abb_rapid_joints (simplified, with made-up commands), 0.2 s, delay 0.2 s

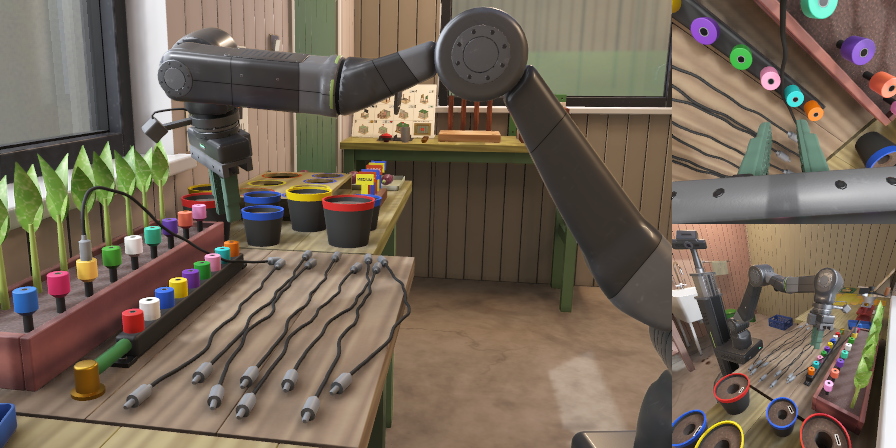R joints 13 47 37 -14 96 -47, 660 -261 118, -6 -24 -97, 55 -82 17, 24. Torso joints 227. Base. Camera 522 716 314, -2 -98 -22, -100 2 0
MoveAbsJ [13.1,47.2,37.5,-14.4,95.6,-47.3], v10, fine, tool0;
g_MoveTo 24.2;
Set_torso [226.8];
Set_base [0.0,0.0,0.0];

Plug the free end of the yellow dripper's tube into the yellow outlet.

MoveAbsJ [15.5,57.6,30.1,-28.5,104.0,-66.6], v300, fine, tool0;
Set_base [0.2,0.1,0.0];
